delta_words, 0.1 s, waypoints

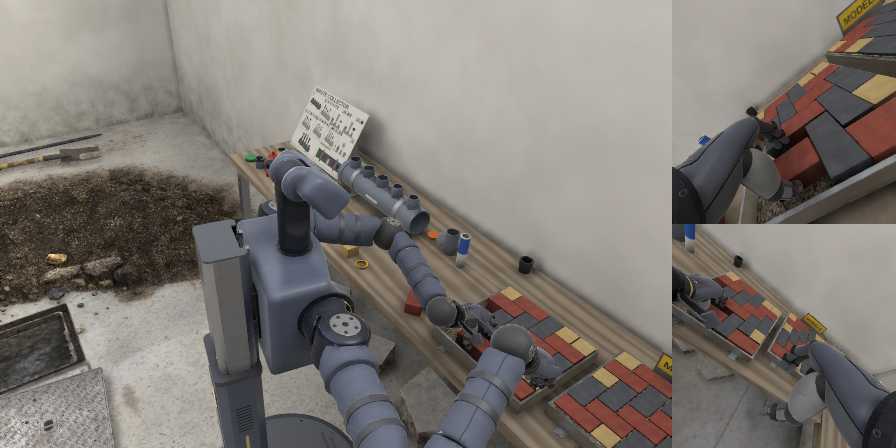R 398 864 687, 0 100 1, 83 0 55, 55, tips 15 12 125, 24 82 125, 6 81 126, -10 40 66, -22 39 60. L 409 1038 983, 22 97 14, -81 26 -52, 58, tips 15 -9 125, 24 -82 126, 6 -82 126, -10 -41 62, -22 -40 55. Base. Camera 1875, 1 56 83, 100 -2 0

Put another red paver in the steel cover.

R away 1 tipaway 0 open 1t500499500i500501500m500501500r500501500l500500500 L right 21 up 1 away 14 tipaway 1 tipright 1 close 6t500495499i500500500r500500503l500500504 B500500500
